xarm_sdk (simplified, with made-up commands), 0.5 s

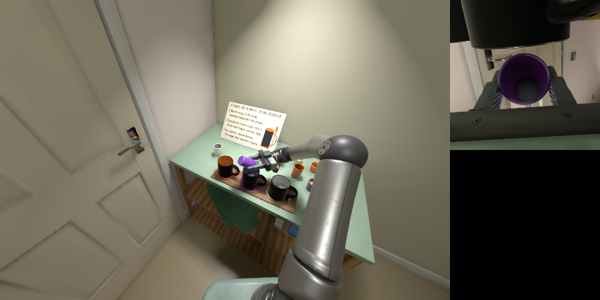R 544 18 156, -17 98 -14, -99 -17 0, 51. Camera 18 147 668, 78 -2 -63, -3 -100 0
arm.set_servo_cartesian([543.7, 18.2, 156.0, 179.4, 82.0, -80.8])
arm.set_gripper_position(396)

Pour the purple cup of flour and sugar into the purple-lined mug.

arm.set_servo_cartesian([541.6, 29.8, 159.1, 179.7, 60.8, -80.4])
arm.set_gripper_position(319)
